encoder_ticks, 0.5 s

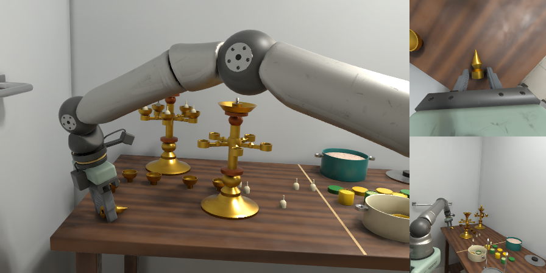R joints -15 68 12 48 -26 71 -59, 705 177 15, -1 -25 -97, -100 3 0, 42. Torso joints 480. Base. Camera -4 566 376, 71 -67 -23, -68 -73 5
1883,2827,2181,2599,1755,2854,1381,42,480,0,0,2048

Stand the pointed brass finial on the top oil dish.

1905,2812,2199,2625,1772,2826,1369,42,480,0,0,2048
